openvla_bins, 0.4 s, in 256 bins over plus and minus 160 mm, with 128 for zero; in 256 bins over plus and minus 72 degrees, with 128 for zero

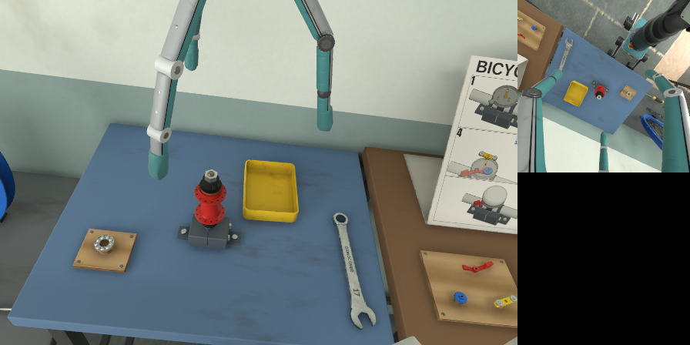R -31 -60 367, -11 69 72, -99 -10 -6, 175, tips 0 -96 200, 83 48 200, -83 48 200. Camera 554, 11 -69 -71

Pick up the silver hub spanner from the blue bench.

160 123 128 131 134 133 255 128 128 128 128 128 128 128 128 128
